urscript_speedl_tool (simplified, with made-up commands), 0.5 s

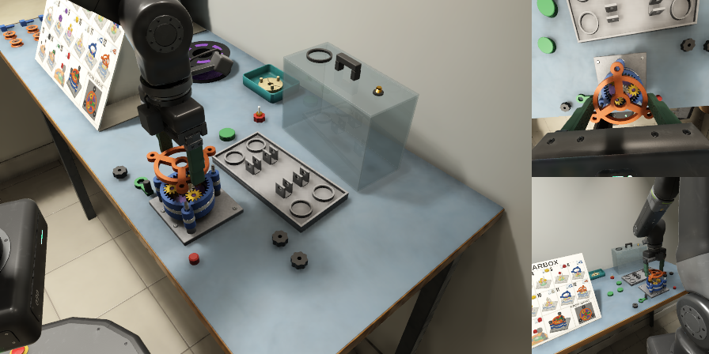R -140 451 529, 0 100 0, 62 0 -78, 87. Base. Camera 567, -1 68 73, 100 1 0

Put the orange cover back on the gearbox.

speedl(in_tool([0.000, 0.008, 0.013, 0.00, 0.00, 0.00]), a=5)
rq_move(76)
set_base([0.000, 0.000, 0.000])
